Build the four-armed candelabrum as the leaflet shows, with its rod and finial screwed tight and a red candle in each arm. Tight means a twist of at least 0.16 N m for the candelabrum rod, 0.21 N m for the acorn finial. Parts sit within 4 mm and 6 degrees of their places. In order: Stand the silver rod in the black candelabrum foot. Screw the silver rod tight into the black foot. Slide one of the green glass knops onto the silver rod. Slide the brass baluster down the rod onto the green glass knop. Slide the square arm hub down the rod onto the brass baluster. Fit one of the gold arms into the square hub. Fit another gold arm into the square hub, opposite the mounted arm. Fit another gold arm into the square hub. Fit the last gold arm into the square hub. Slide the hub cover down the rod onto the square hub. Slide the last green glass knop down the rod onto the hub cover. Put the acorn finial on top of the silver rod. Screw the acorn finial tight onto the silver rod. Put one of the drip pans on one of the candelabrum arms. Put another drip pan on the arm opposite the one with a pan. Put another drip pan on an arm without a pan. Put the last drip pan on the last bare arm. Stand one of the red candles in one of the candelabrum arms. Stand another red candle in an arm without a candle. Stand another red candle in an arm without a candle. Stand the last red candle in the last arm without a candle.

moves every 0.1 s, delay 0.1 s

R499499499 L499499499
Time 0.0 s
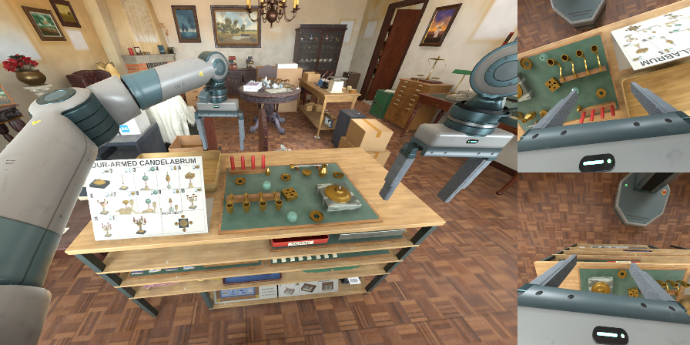C537 R593575323500600500400500504128e638486253 L467581394500600500400500504128e409530333

hold
R498499498500501501500
R497498498501502502500
R496498497501505504500
R495498497501507506500e503502495
R494498496501509508500e504503493
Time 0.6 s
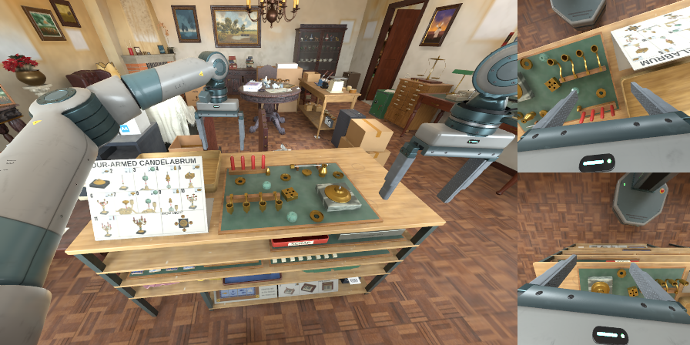C537 R593575323498600501400498506128e639487252 L467581394500600500400500504128e410530333

R492496496501511510500e506504490
R490495496502513511500e509506487
R488494496502515513500e510508485
R486492497502517516500e511510483
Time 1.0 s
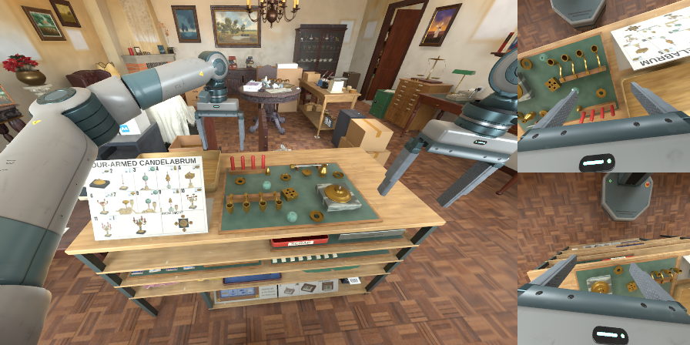C537 R591574322488599502402487518128e641488248 L467581394500600500400500504128e410530333

R485491499501519518500e513512482
R484488500501521520500e514514480
R483486502500523522500e515516480
R482482503500525525500e516519477
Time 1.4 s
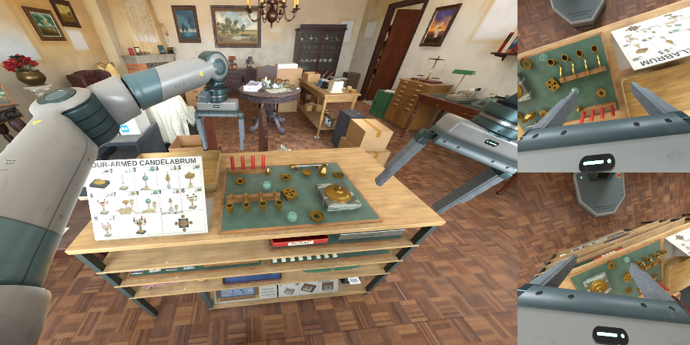C537 R586572322470595509413469537128e645492241 L467581394500600500400500504128e410530333

R482479505499526527500e517522477
R482475507498527530500e517525477
R482471510496528532500e518528478
R483466513494529535500e518531479
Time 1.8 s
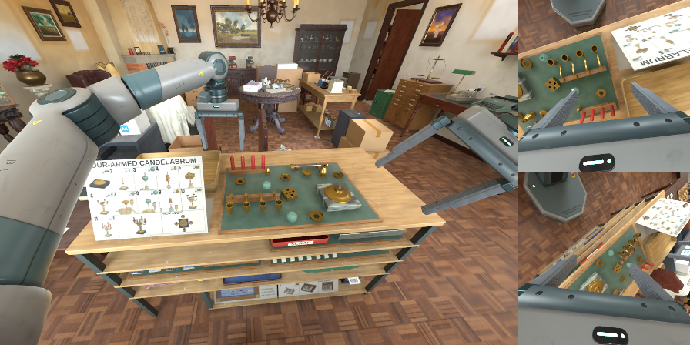C537 R580566324447583520440447560128e650498232 L467581394500600500400500504128e410530333

R484460516491531539500e518534481
R488453519488532544500e518537482
R493447523485533548500e518539484
R500444526481532552500e517542488
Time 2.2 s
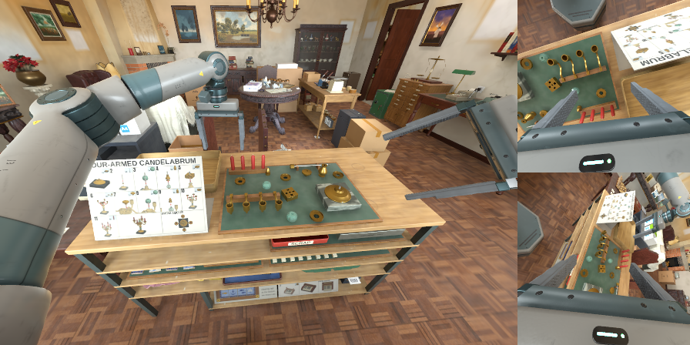C537 R575553329427557537491438578128e656509225 L467581394500600500400500504128e410530333

R508444528477531555500e516543491
R517446530474529558500e515546495
R524451532471526561500e514547500
R530459533468523563500e513548504
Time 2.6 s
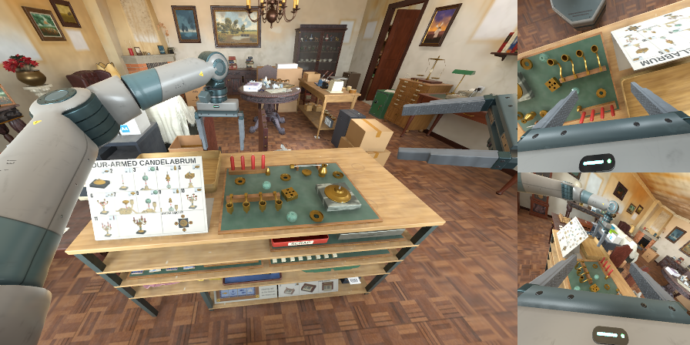C537 R576537337419525554544465583128e661522220 L467581394500600500400500504128e409530333

R534469534465520564500e512548507
R535481534463517564500
R532493535461513565500
R526507535458510565500
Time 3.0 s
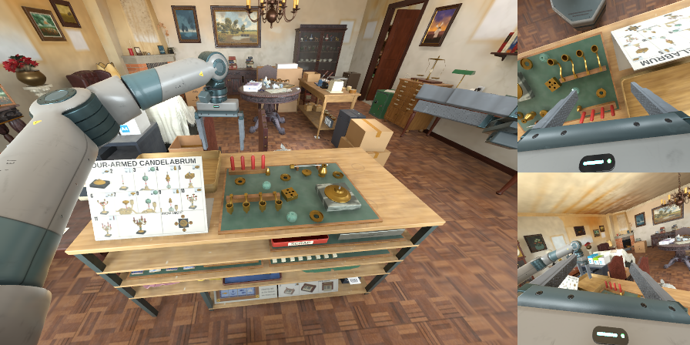C537 R588524350433491573562547563128e665537221 L467581394500600500400500504128e409530333

R518520535456507564500
R509531533454504562500
R500539530452503560500
R493545526451503557500e499531534 Le503502501
